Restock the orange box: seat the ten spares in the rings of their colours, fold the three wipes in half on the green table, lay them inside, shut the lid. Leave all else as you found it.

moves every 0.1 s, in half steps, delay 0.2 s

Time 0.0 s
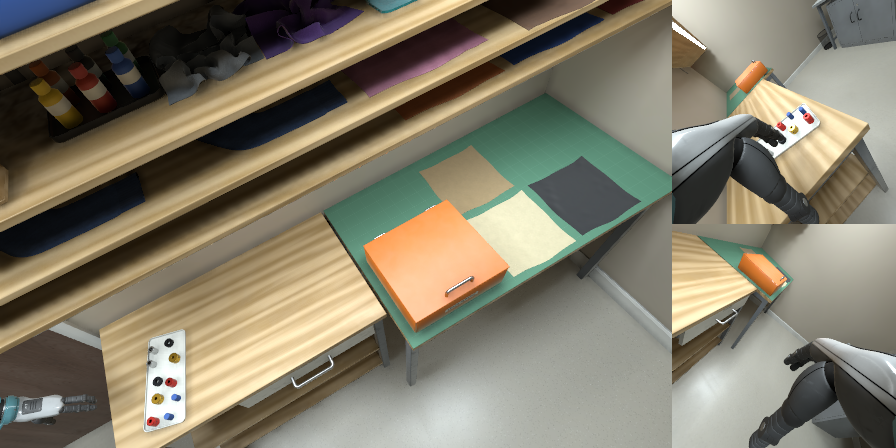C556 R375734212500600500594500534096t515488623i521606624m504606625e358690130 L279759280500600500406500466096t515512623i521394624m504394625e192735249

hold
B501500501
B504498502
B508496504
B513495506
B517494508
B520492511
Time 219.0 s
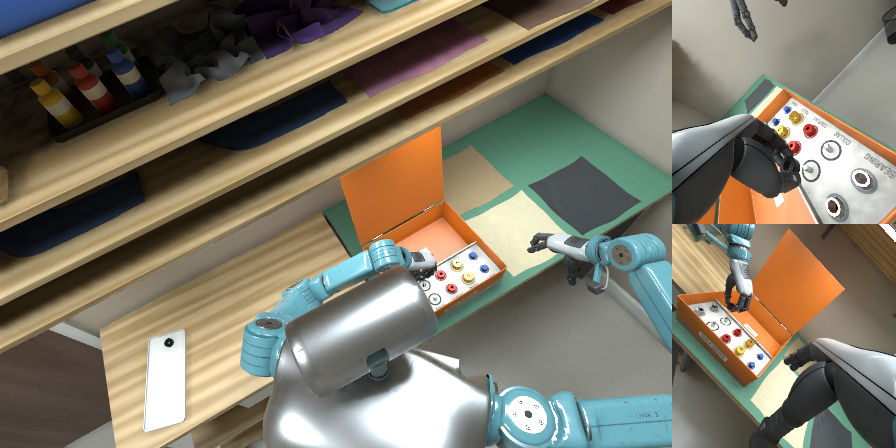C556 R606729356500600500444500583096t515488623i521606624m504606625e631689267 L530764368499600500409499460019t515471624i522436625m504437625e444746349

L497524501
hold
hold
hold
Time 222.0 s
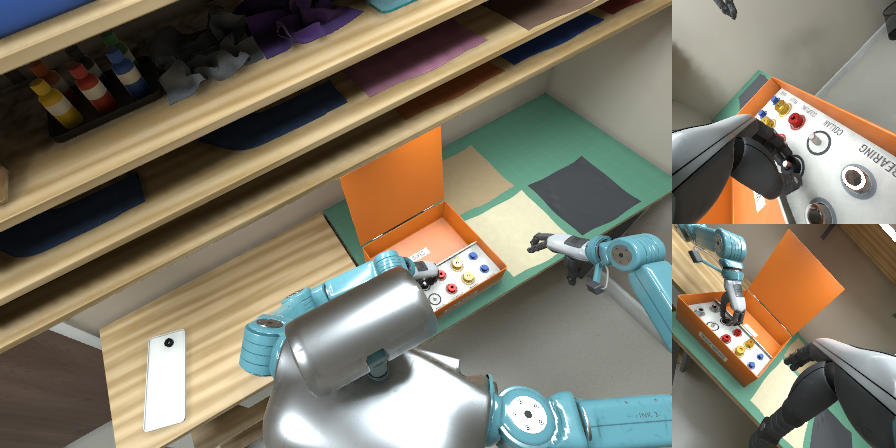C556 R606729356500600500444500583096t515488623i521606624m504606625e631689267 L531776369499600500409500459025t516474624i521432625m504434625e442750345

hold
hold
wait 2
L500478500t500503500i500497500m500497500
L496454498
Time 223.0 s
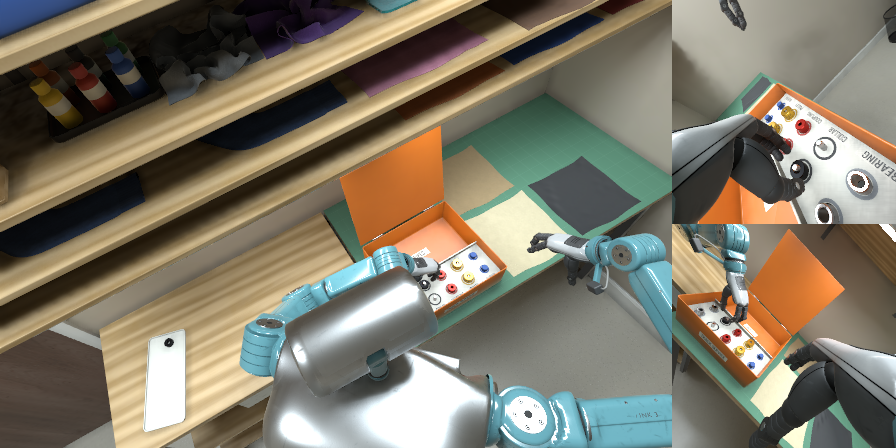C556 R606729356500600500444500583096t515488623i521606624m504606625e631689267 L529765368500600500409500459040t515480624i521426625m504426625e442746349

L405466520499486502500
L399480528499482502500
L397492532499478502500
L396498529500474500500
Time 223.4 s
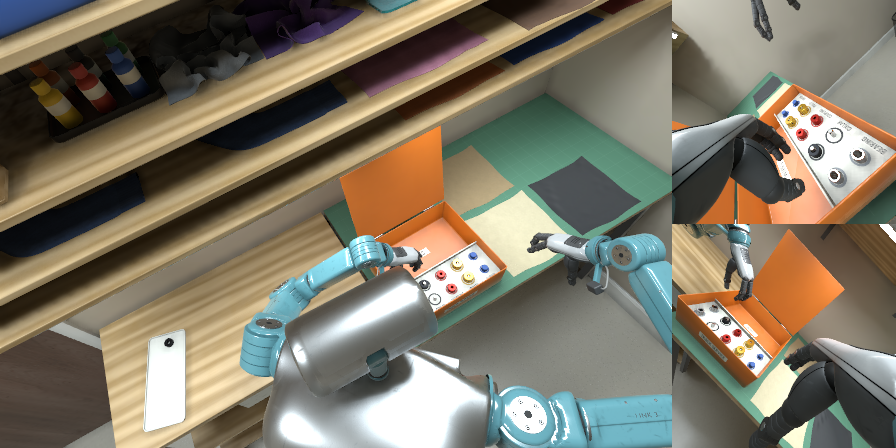C556 R606729356499600500444500583096t515488623i521606624m504606625e631689267 L512754371500600500412500453040t515481624i521426625m504425625e428744350

L396500529500470500500
L396502529499466502500
L398506530499464502500e425488459
L396508529500464500500e427486453
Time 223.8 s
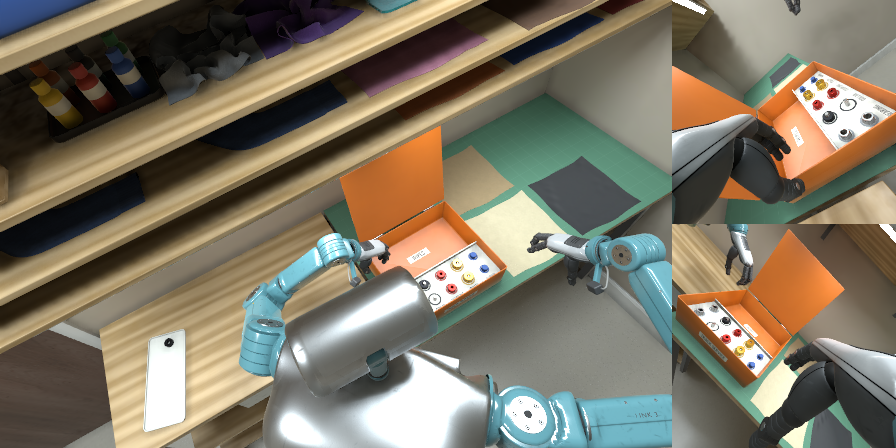C556 R606729356499600500444500583096t515488623i521606624m504606625e631689267 L490754378501600500423500436040t515481624i521426625m504425625e409742344

L398508526502462501500
L401506520501462503500
L404508513499462502500
L410510507500464500500
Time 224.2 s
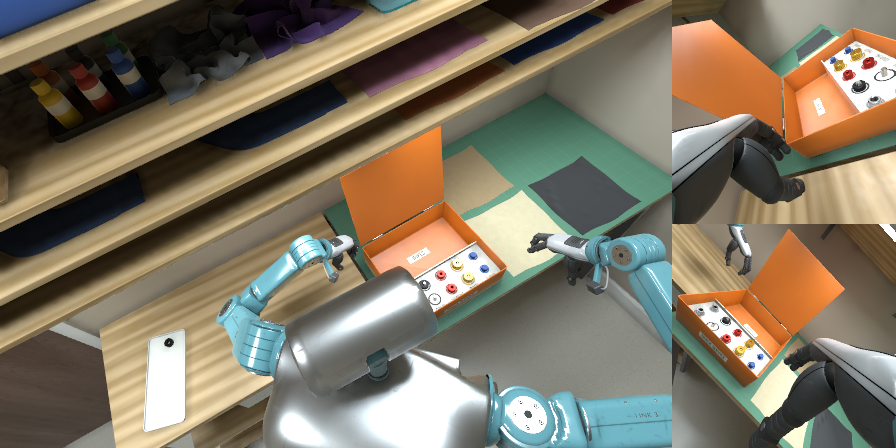C556 R606729356499600500444500583096t515488623i521606624m504606625e631689267 L468755384501600500443500418040t515481624i521426625m504425625e394739333

L412512502500462500500
L416514499499462502500
L418516495499462502500
L420518494502462501500
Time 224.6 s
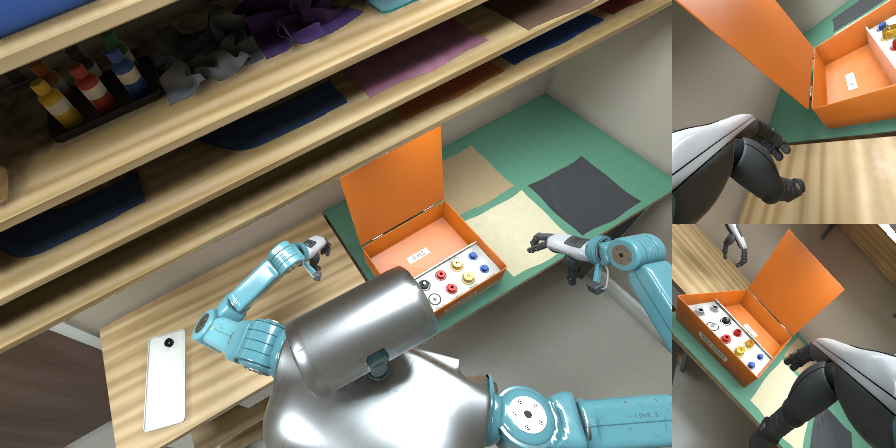C556 R606729356499600500444500583096t515488623i521606624m504606625e631689267 L449757385501600500467500405040t515481624i521426625m504425625e384734321

L421520493502462501500
L421522493499464502500
L422522491499464502500
L423522489499462502500
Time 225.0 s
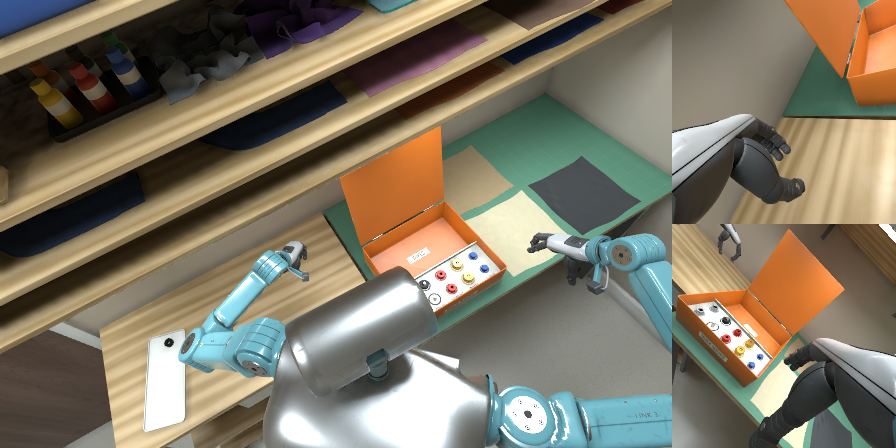C556 R606729356499600500444500583096t515488623i521606624m504606625e631689267 L435760384501600500491500400040t515481624i521426625m504425625e381734311

L425522485499462502500
L426520484500462500500
L424516483502462501500
L423514480501462503500
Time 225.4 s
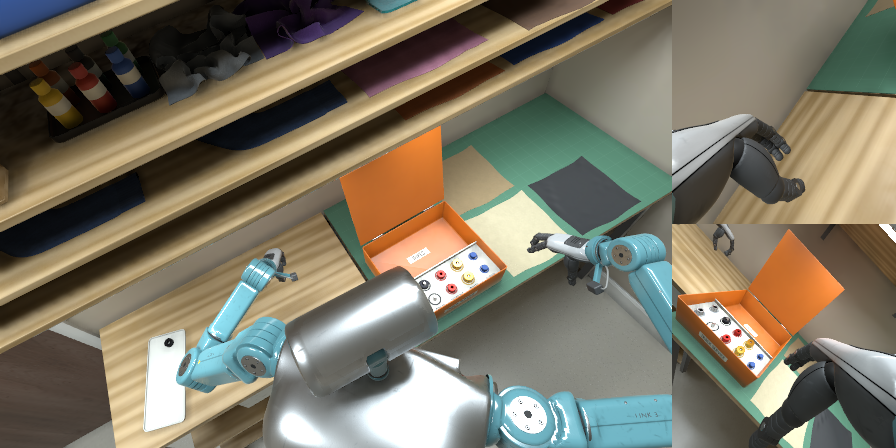C556 R606729356499600500444500583096t515488623i521606624m504606625e631689267 L418765381501600500518500402040t515481624i521426625m504425625e382736299

L424510478499462502500
L422506477500462500500
L420504476500462500500
L418504476499464502500
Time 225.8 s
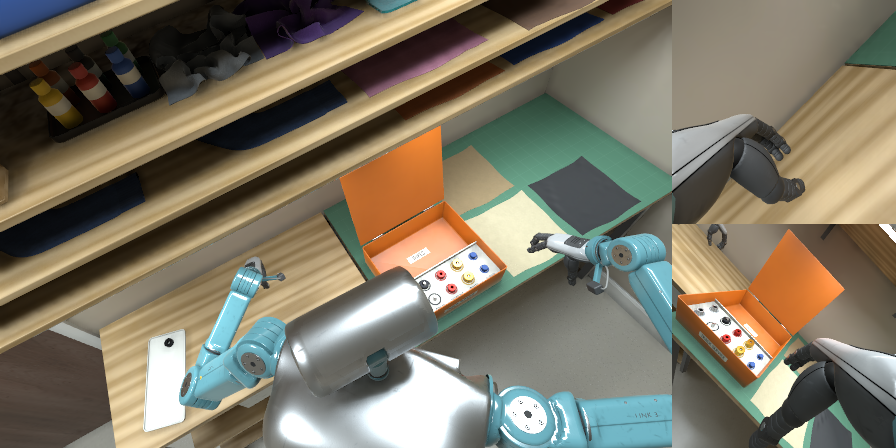C556 R606729356500600500444500583096t515488623i521606624m504606625e631689267 L402768377501600500544500410040t515481624i521426625m504425625e384738290

L419504474499464502500
L418502473499462502500
L417502470500462500500
L417502470500462500500e503498486
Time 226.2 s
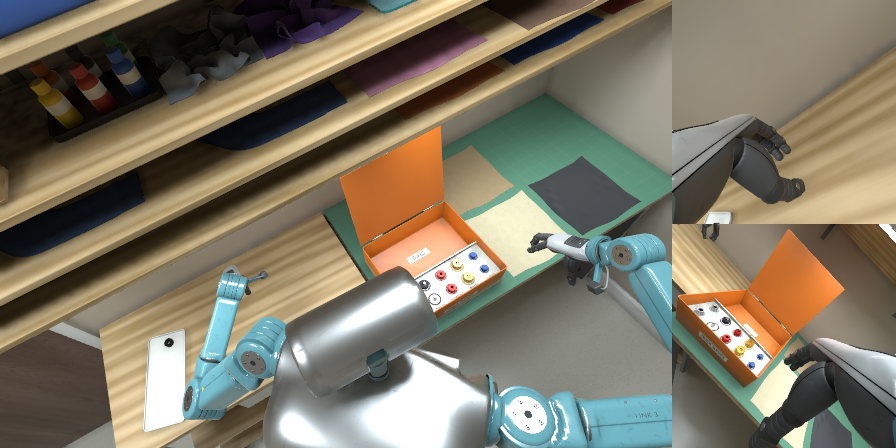C556 R606729356500600500444500583096t515488623i521606624m504606625e631689267 L383769371501600500569500428040t515481624i521426625m504425625e388739283

L417504466499462502500
L415502465499462502500
L417502461499462502500
L417504457500464500500
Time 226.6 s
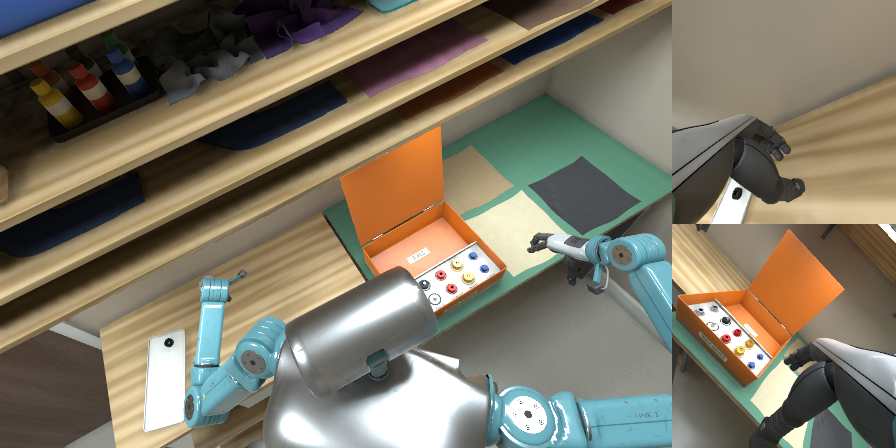C556 R606729356500600500444500583096t515488623i521606624m504606625e631689267 L367769365501600500585500447040t515481624i521426625m504425625e388739281

L415506447500466500500
L415506438499468502500e502494479
L420506432499470502500e503492477
L421508430501470503500e504494478
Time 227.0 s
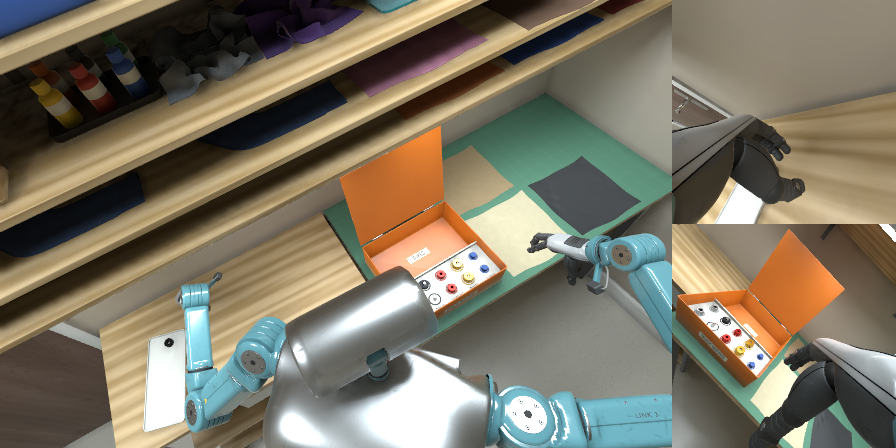C556 R606729356500600500444500583096t515488623i521606624m504606625e631689267 L347770354501600500596499473040t515481624i521426625m504425625e389739278

L419516434499470502500e501496489
L420526445499470502500e496498503
L430540466500476500500
L444548482502482501500
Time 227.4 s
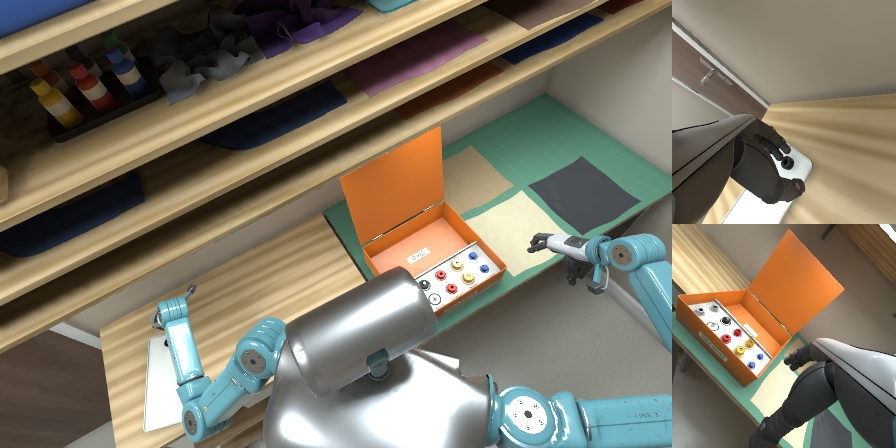C556 R606729356499600500444500583096t515488623i521606624m504606625e631689267 L330773340500600500600500495040t515481624i521426625m504425625e389738276

L461544492499488502500
L474534498499492502500
L486518502
hold
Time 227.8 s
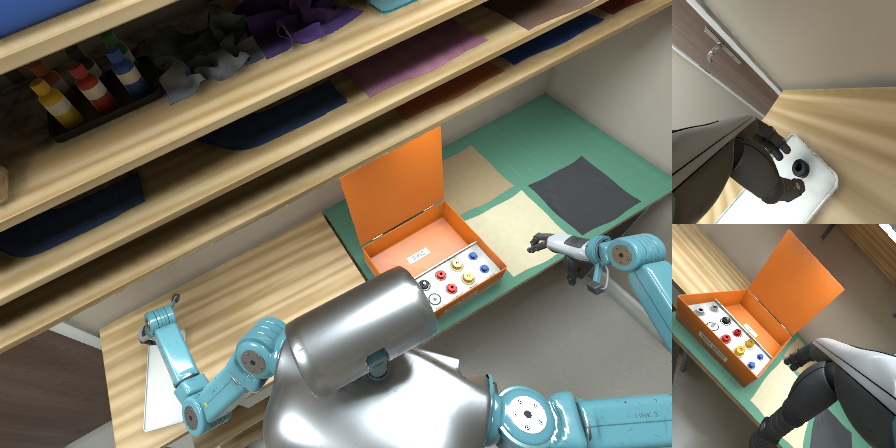C556 R606729356500600500444500583096t515488623i521606624m504606625e631689267 L320782336501600500600499508040t515481624i521426625m504425625e389739280

L500500500
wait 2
L500502500
L500506500
L502510501
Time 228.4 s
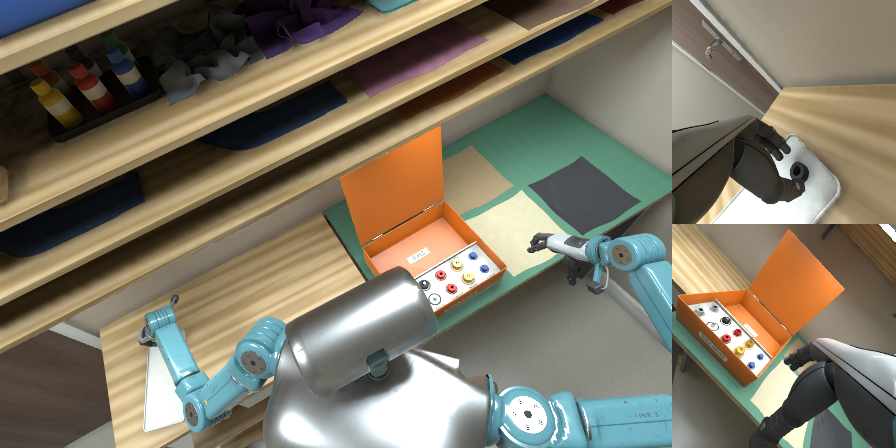C556 R606729356500600500444500583096t515488623i521606624m504606625e631689267 L318783336500600500600500508040t515481624i521426625m504425625e389739280

L502512501
L500512500
L500512500
L499512502
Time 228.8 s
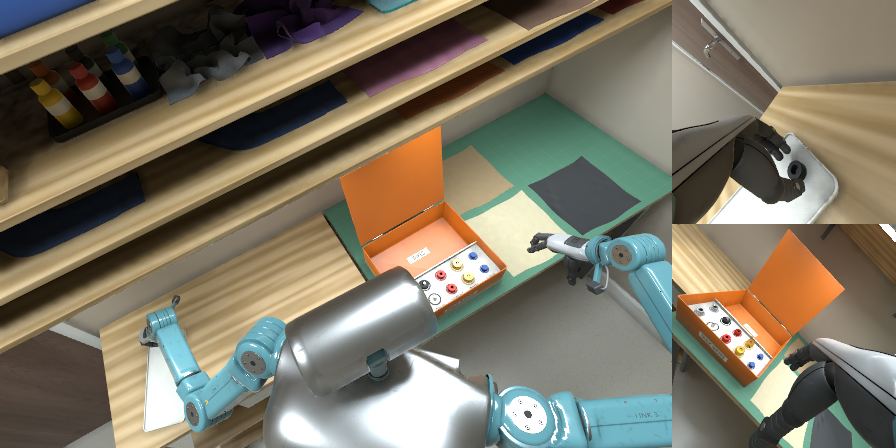C556 R606729356500600500444500583096t515488623i521606624m504606625e631689267 L319785336500600500600500508040t515481624i521426625m504425625e389740280

L499512502
L500512500
L501510498
L500508500
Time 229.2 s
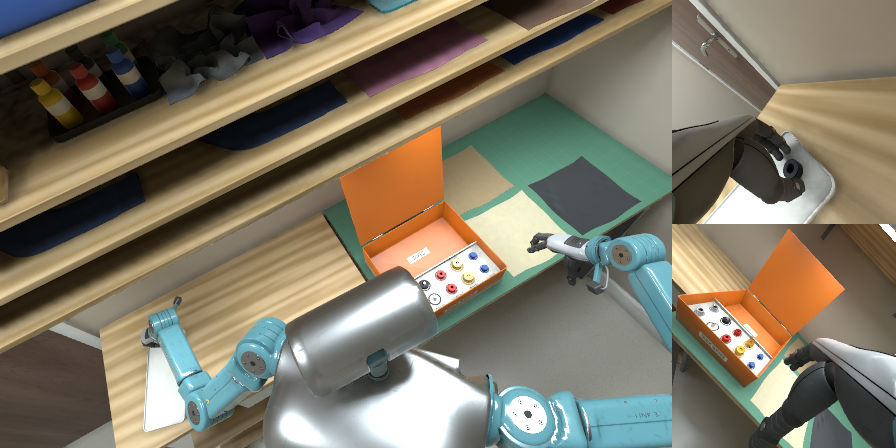C556 R606729356500600500444500583096t515488623i521606624m504606625e631689267 L318788337500600500600500508040t515481624i521426625m504425625e390741281

hold
hold
L500500500
hold
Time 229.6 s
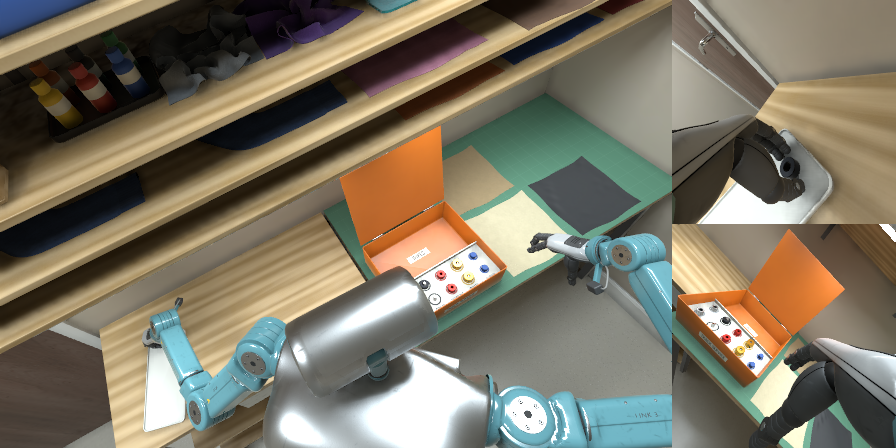C556 R606729356500600500444500583096t515488623i521606624m504606625e631689267 L319789337500600500600500508040t515481624i521426625m504425625e390741281

Lt500497500i500502500m500503500
Lt500495500i500505500m500505500
hold
Lt500496500i500505500m500505500
Lt500497500i500505500m500505500
Lt499497500i500505500m500505500
Lt499497500i500505500m500505500
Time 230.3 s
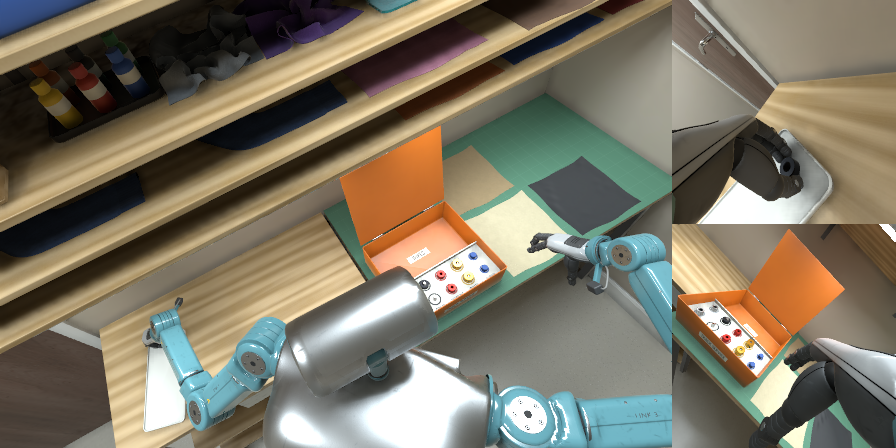C556 R606729356500600500444500583096t515488623i521606624m504606625e631689267 L319789337500600500600500508029t516475624i521431625m504431625e390741281

Lt500496500i500505500m500505500
Lt500499500i500501500m500501500
Lt501492498i499504499m500501499
Lt501484496i499508497m500503498
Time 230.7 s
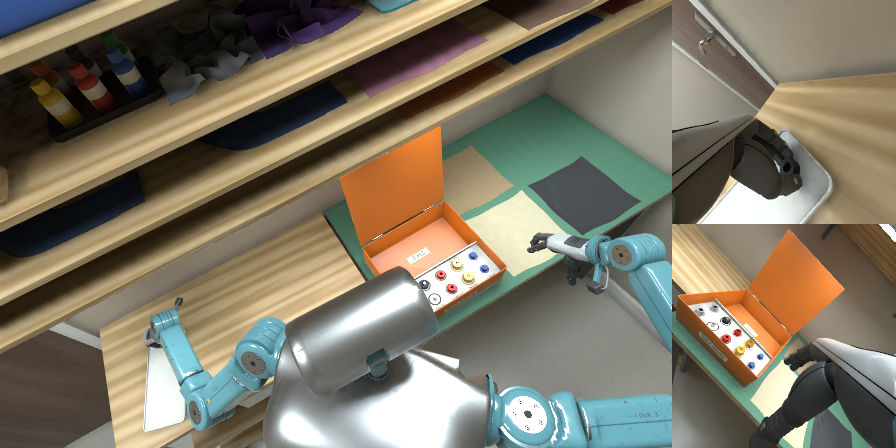C556 R606729356500600500444500583096t515488623i521606624m504606625e631689267 L319789337500600500600500508023t515474625i521436626m504436626e390741281

Lt502480494i499512496m500506497
Lt501485496i500509497
Lt501488497
Lm501506499
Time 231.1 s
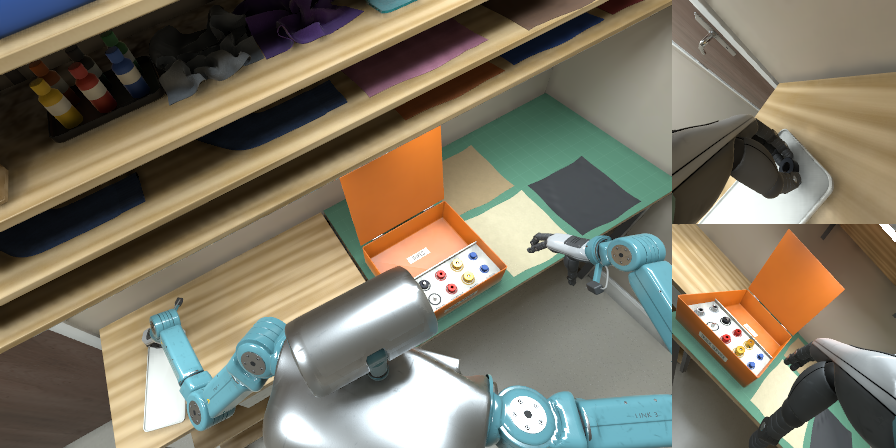C556 R606729356500600500444500583096t515488623i521606624m504606625e631689267 L319789337500600500600500508020t515471624i521437625m504436625e390741281

hold
hold
L500478500
L504454500
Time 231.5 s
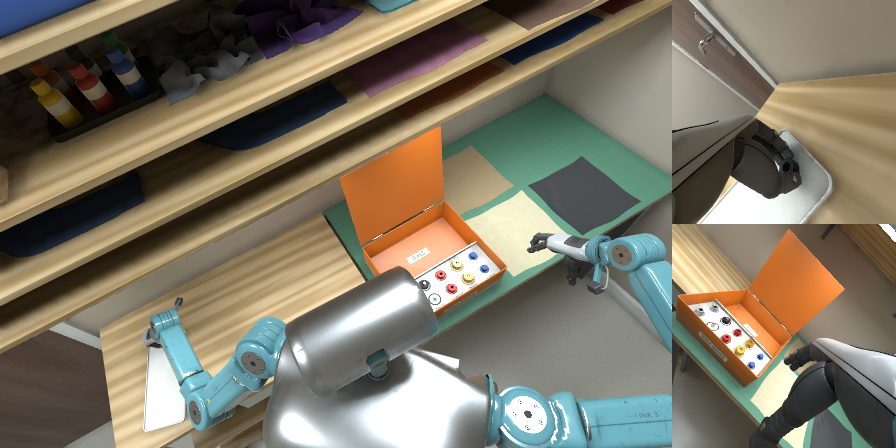C556 R606729356500600500444500583096t515488623i521606624m504606625e631689267 L319789337500600500600500508020t515472624i522437625m504436626e390741281

L521432503499506502500e490482480
L542424510500514500500
L565438523500520500500t501486496m500506497
L581460535498524499500t501484495i499509497m500507497
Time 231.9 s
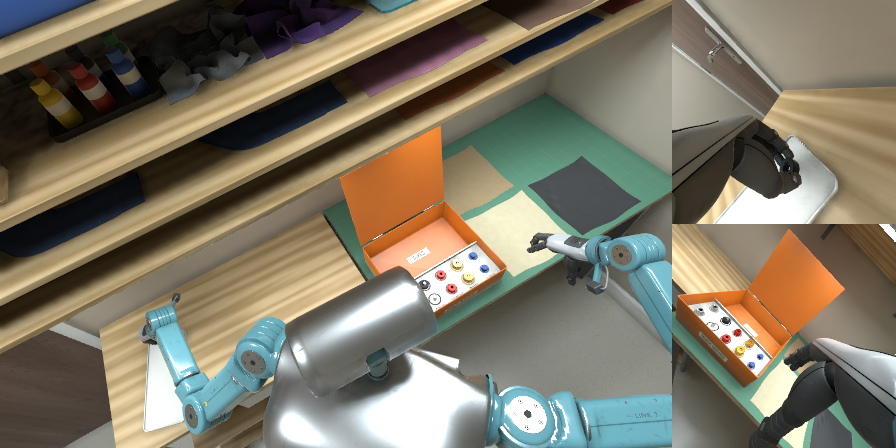C556 R606729356500600500444500583096t515488623i521606624m504606625e631689267 L323777337499600500600501504020t515472624i522438625m504436626e389738277

L585478553498528499500t501482495i499511497m500508497
L583486567501530498500m500508497
L580492573501530498500e493502519
L579494570500530500500t501481494
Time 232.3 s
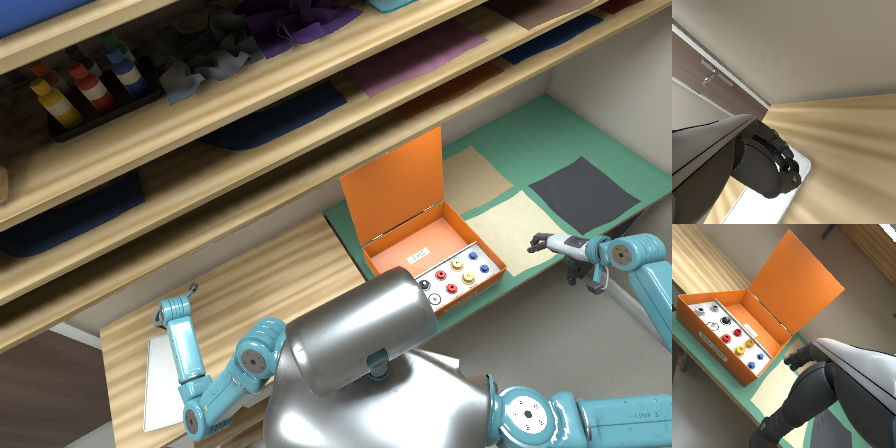C556 R606729356500600500444500583096t515488623i521606624m504606625e631689267 L340771348499600500599501484019t515471624i522438625m504436625e390739277

L584494561500532500500t501483495i499509497m501507497
L586494551501534498500t501485496i499508497
L587496545499536497500t501483495i499509497
L585498540499538497500t501481494i499511496m500508497
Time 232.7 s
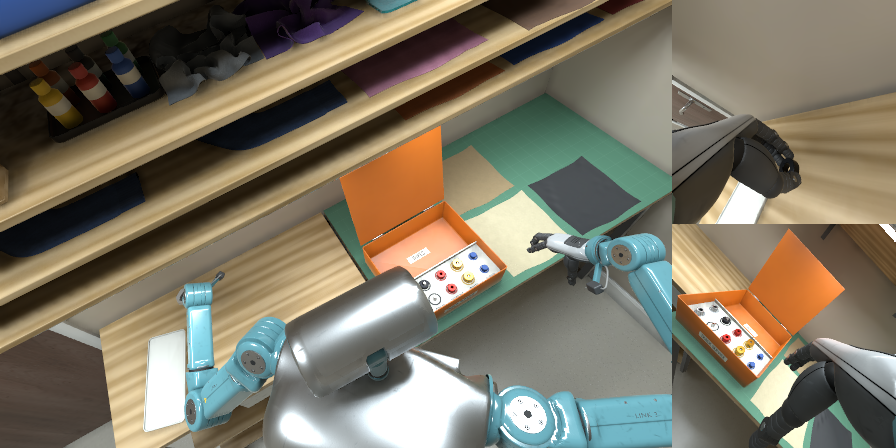C556 R606729356500600500444500583096t515488623i521606624m504606625e631689267 L357769361499600500593501462019t515471624i521438625m504436625e389740280

L584498537500538500500t501483495i499510497m500507497e494496508
L586496533500538500500t501481494i499511496m500508497e491494509
L587496532501538498500t501487497i499507498m501506498e491496513
L586498529501536498500e494498517
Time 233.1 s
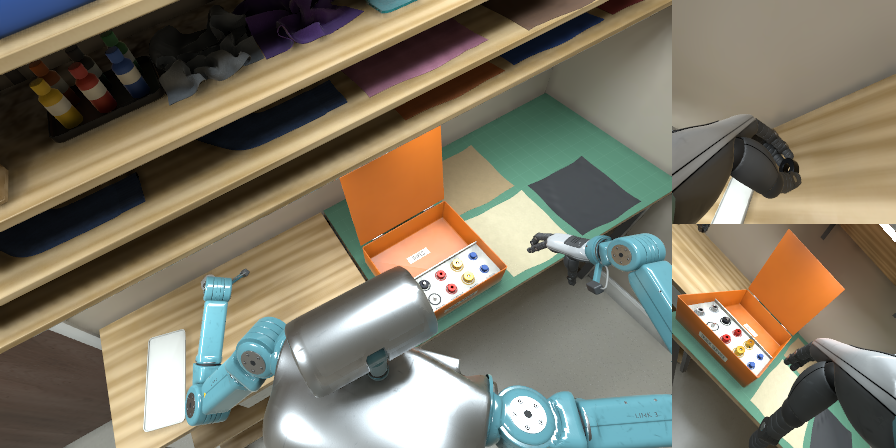C556 R606729356500600500444500583096t515488623i521606624m504606625e631689267 L375769369499600500579501438019t515471624i521438625m504436625e388739283

L584498528501536498500t501486496
L582496527500538500500
L583496525500538500500t501487497
L582494524501538498500
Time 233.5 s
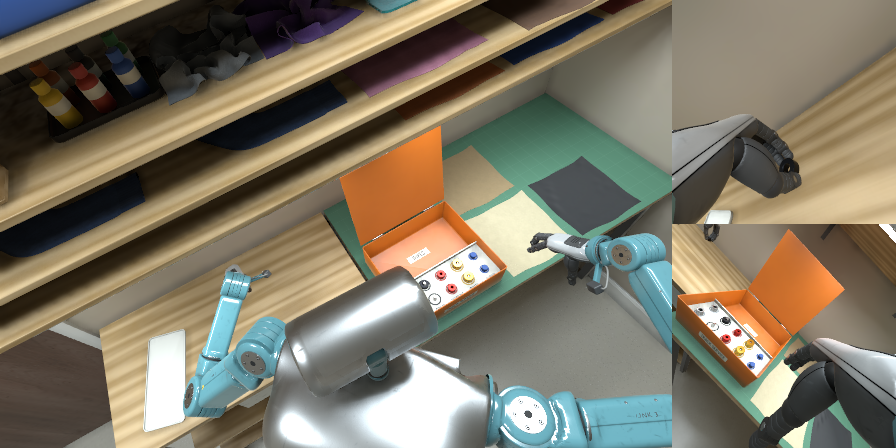C556 R606729356500600500444500583096t515488623i521606624m504606625e631689267 L393768375499600500559501420020t515472624i521438625m504436626e386739287

L580492524501538498500t501486496
L578490523498536499500t501484495i500509497m500507497
L579486521500536500500t501486496i500508498e484490550
L578482518501538498500t501484495i500509497
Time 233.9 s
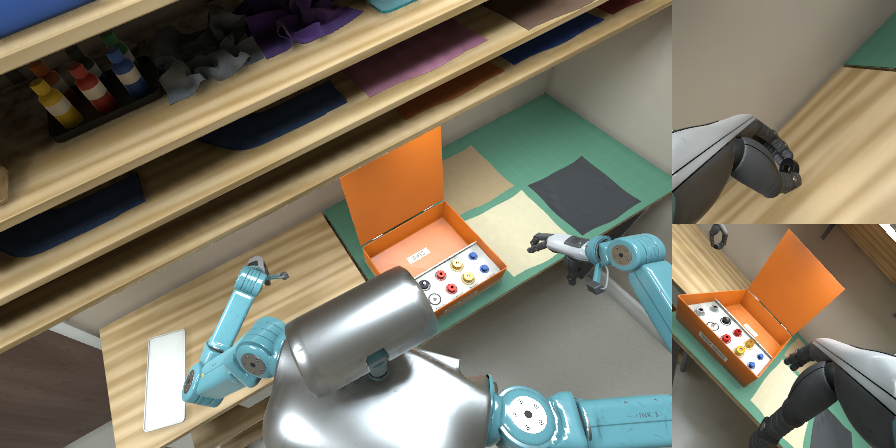C556 R606729356500600500444500583096t515488623i521606624m504606625e631689267 L408767379499600500538501408020t515472624i521438625m504436626e385739292

L579480516501538498500t501486496i499508497
L579478516499538497500t501484495i499509497
L578478514498536499500t501486496i499507498
L577478511500536500500t501484495i499508497
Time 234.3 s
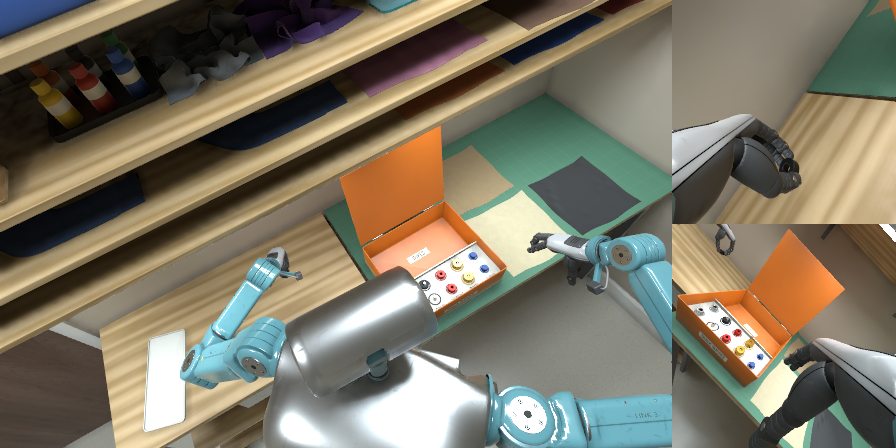C556 R606729356500600500444500583096t515488623i521606624m504606625e631689267 L427763383500600500509500400019t515472624i521438625m504436625e382737307

L581478508500538500500t501482495i499510497m501508497
L581478507501538498500t501481494
L582482505501538498500
L585484504501538498500
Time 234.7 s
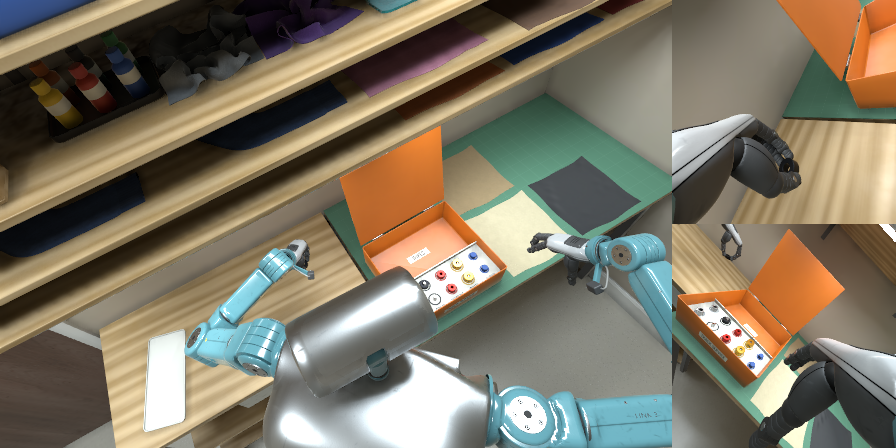C556 R606729356500600500444500583096t515488623i521606624m504606625e631689267 L444758385499600500482500402019t515471624i521438625m504436625e384735320

L588486503499536497500
L592490498498536499500
L598492490500538500500t501485495i499509497m500507497
L602492483501538498500t501488497i500507498
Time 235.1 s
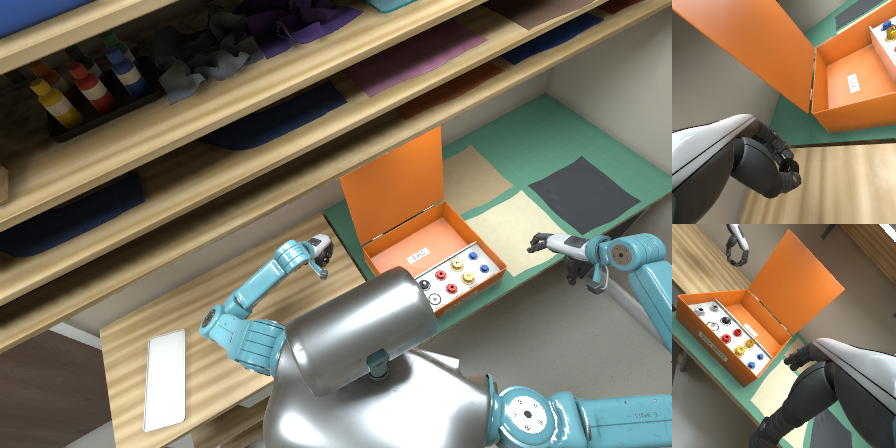C556 R606729356500600500444500583096t515488623i521606624m504606625e631689267 L460756386500600500459500409019t515471624i521438625m504436625e390737329

L603492477501536498500
L602492474500534500500t501485496i499508498
L602494470498534499500t501487496i499507498m500506498
L600496464499534497500t501486496
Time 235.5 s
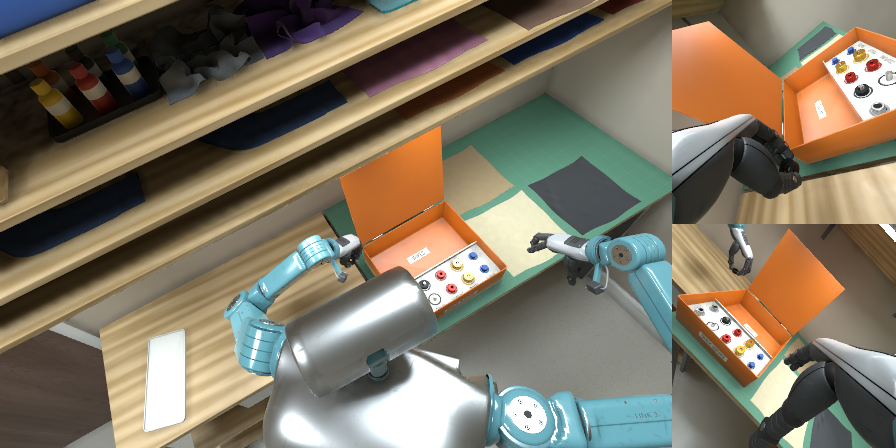C556 R606729356500600500444500583096t515488623i521606624m504606625e631689267 L484754381499600501434500425019t515472624i522438625m504436625e408742343

L598498459501530498500
L594500453500524500500t500487497
L591502447500518500500
L587504440499514497500
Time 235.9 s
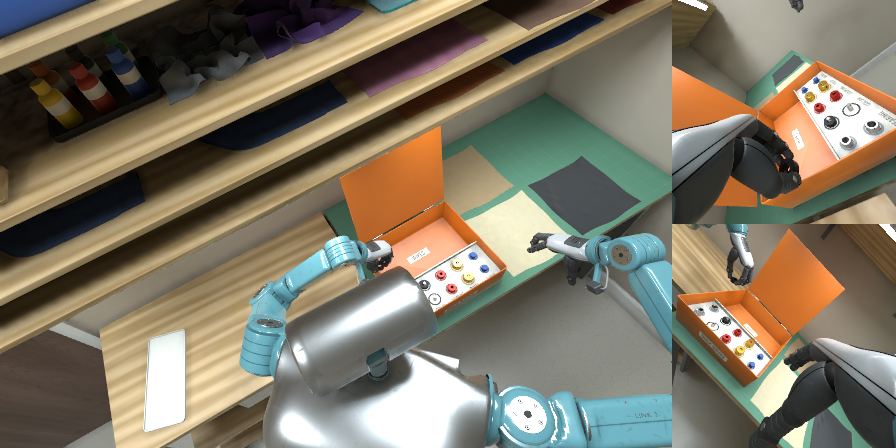C556 R606729356500600500444500583096t515488623i521606624m504606625e631689267 L504754373499600501420500441019t515472624i521438625m504436625e425745349

L586506438499512497500
L585512441500512500500
L589522455500510500500e563494504
L587534469500508500500t501486496e554490504
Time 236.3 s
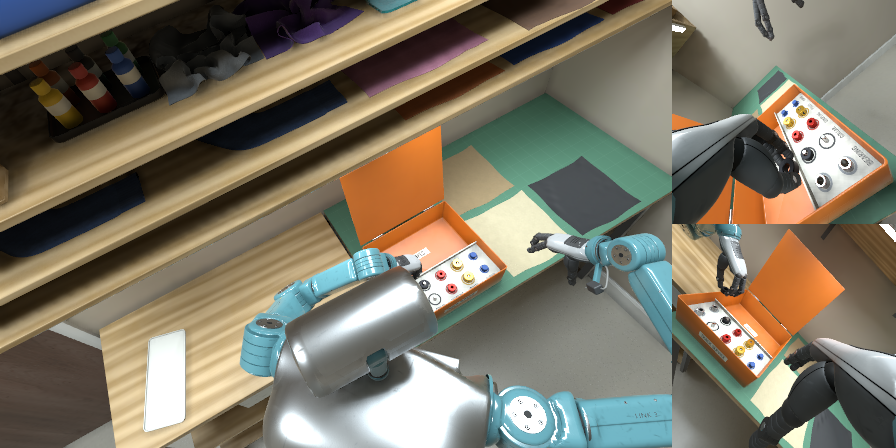C556 R606729356500600500444500583096t515488623i521606624m504606625e631689267 L523755360500600501414500449020t515472624i521438625m504436625e441747348

L570548485t501484495i499509497m501507497
L546556496t501482495i499510497m501508497
L521552502499500497500t501481494i499510496
L506542501
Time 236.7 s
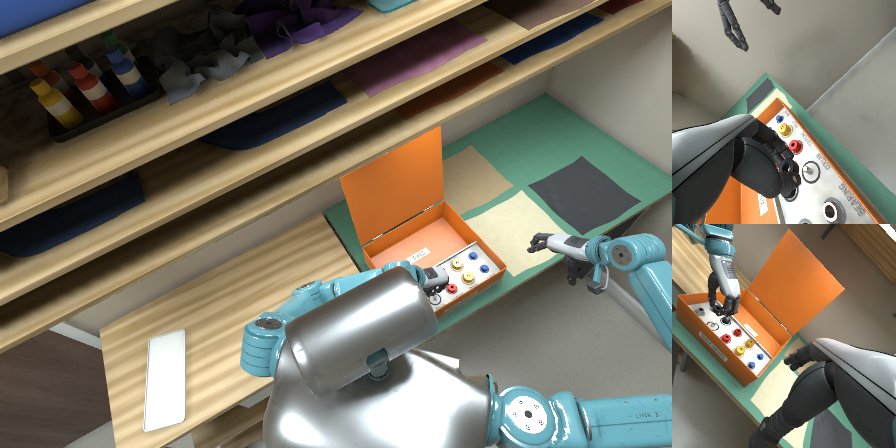C556 R606729356500600500444500583096t515488623i521606624m504606625e631689267 L537763356499600501412500452019t515471624i521438625m504436625e450746348

L499524502t501484495i500508497m501507497
Lt501487496i500506498
hold
hold
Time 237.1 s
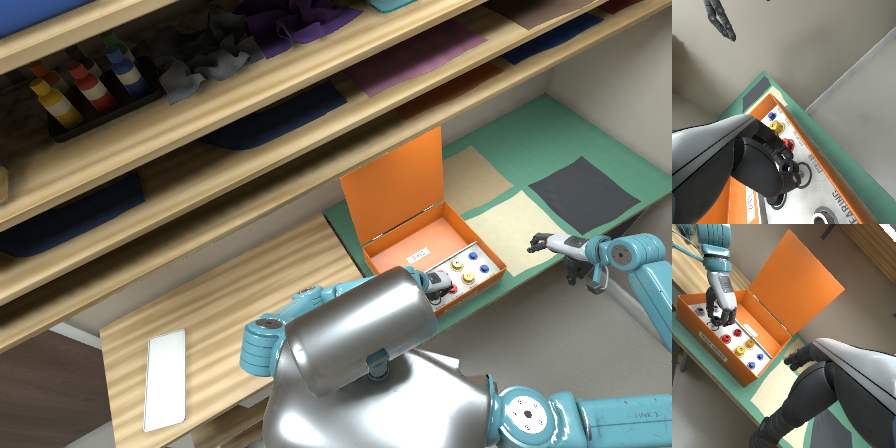C556 R606729356500600500444500583096t515488623i521606624m504606625e631689267 L538770356500600500412500452019t515472624i521438625m504436625e449748345

L500502500
L499504497
L499508497
L498508499
L499508502
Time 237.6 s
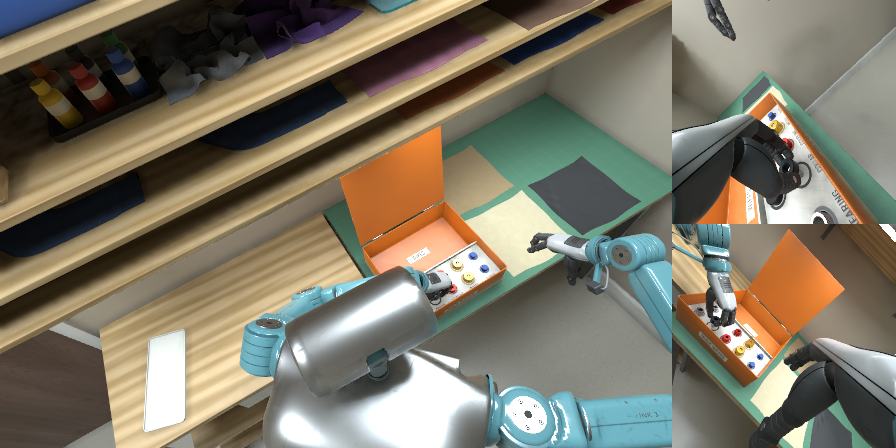C556 R606729356500600500444500583096t515488623i521606624m504606625e631689267 L538771356500600500412500452020t515472624i522438625m505436625e449748345

L500508500
L500508500
L500510500
L500510500
